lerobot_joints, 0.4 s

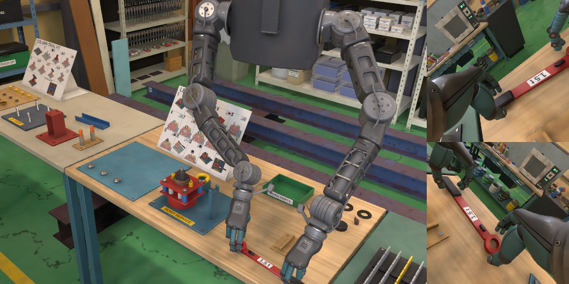R joints 35 -2 -72 53 -3 -53 72, 538 66 21, 0 1 -100, 100 3 0, 59, tips 15 10 125, 24 84 126, 7 84 125, -10 40 66. L joints 48 32 -84 51 70 -19 1, 618 260 17, -1 1 -100, -92 39 1, 39, tips 15 -20 124, 24 -74 125, 6 -74 125, -10 -40 66. Torso joints 607. Base. Camera 1581 371 947, -83 -32 -46, -37 93 2
{"right_j1.pos": 35.1, "right_j2.pos": -1.8, "right_j3.pos": -71.6, "right_j4.pos": 52.8, "right_j5.pos": -2.7, "right_j6.pos": -52.7, "right_j7.pos": 72.1, "right_grip.pos": 62, "right_thumb_x.pos": 14.9, "right_thumb_y.pos": 9.8, "right_thumb_z.pos": 124.5, "right_index_x.pos": 23.9, "right_index_y.pos": 84.0, "right_index_z.pos": 125.9, "right_middle_x.pos": 6.7, "right_middle_y.pos": 84.0, "right_middle_z.pos": 125.4, "right_ring_x.pos": -10.0, "right_ring_y.pos": 39.8, "right_ring_z.pos": 65.9, "left_j1.pos": 48.1, "left_j2.pos": 32.4, "left_j3.pos": -84.4, "left_j4.pos": 51.2, "left_j5.pos": 70.2, "left_j6.pos": -18.6, "left_j7.pos": 1.2, "left_grip.pos": 41, "left_thumb_x.pos": 15.2, "left_thumb_y.pos": -19.8, "left_thumb_z.pos": 124.1, "left_index_x.pos": 23.5, "left_index_y.pos": -73.7, "left_index_z.pos": 125.5, "left_middle_x.pos": 6.2, "left_middle_y.pos": -73.8, "left_middle_z.pos": 125.1, "left_ring_x.pos": -9.9, "left_ring_y.pos": -40.2, "left_ring_z.pos": 65.8, "t1.pos": 607.4, "forward.pos": 0.0, "left.pos": 0.0, "turn_left.pos": 0.0}

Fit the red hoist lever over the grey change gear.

{"right_j1.pos": 37.1, "right_j2.pos": -2.3, "right_j3.pos": -75.8, "right_j4.pos": 50.1, "right_j5.pos": -0.4, "right_j6.pos": -51.0, "right_j7.pos": 75.1, "right_grip.pos": 62, "right_thumb_x.pos": 14.9, "right_thumb_y.pos": 10.2, "right_thumb_z.pos": 124.5, "right_index_x.pos": 23.8, "right_index_y.pos": 84.2, "right_index_z.pos": 125.9, "right_middle_x.pos": 6.6, "right_middle_y.pos": 83.6, "right_middle_z.pos": 125.4, "right_ring_x.pos": -10.0, "right_ring_y.pos": 39.8, "right_ring_z.pos": 66.0, "left_j1.pos": 47.7, "left_j2.pos": 31.2, "left_j3.pos": -84.4, "left_j4.pos": 49.2, "left_j5.pos": 72.3, "left_j6.pos": -17.8, "left_j7.pos": -1.2, "left_grip.pos": 41, "left_thumb_x.pos": 15.8, "left_thumb_y.pos": -19.3, "left_thumb_z.pos": 124.4, "left_index_x.pos": 23.5, "left_index_y.pos": -73.4, "left_index_z.pos": 125.5, "left_middle_x.pos": 6.2, "left_middle_y.pos": -73.0, "left_middle_z.pos": 125.1, "left_ring_x.pos": -9.9, "left_ring_y.pos": -40.2, "left_ring_z.pos": 65.9, "t1.pos": 607.2, "forward.pos": 0.0, "left.pos": 0.0, "turn_left.pos": 0.0}
